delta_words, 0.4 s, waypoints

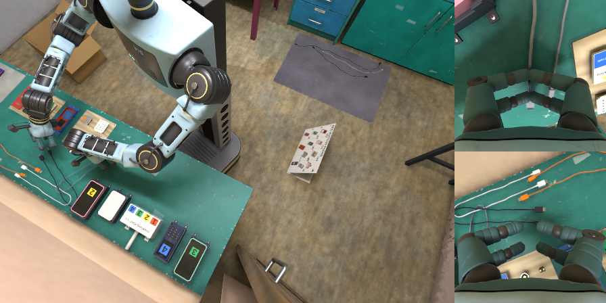R -749 881 333, -43 80 -42, -65 5 76, 16, tips 18 -16 109, 19 16 109, -19 16 109, -19 -16 109. L -516 961 294, 0 100 0, -62 0 79, 0, tips 19 4 109, 19 -7 110, -19 -6 106, -19 7 106. Base. Camera 1774, -1 95 32, 100 1 0

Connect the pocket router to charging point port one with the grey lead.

R right 2 down 1 tipaway 0t500500500i500500500m500500500r500500500 L right 11 up 10 near 4 tipnear 2 cw 17 tipleft 3 open 1t500493495i500510492m500505497r500495497 B500500500
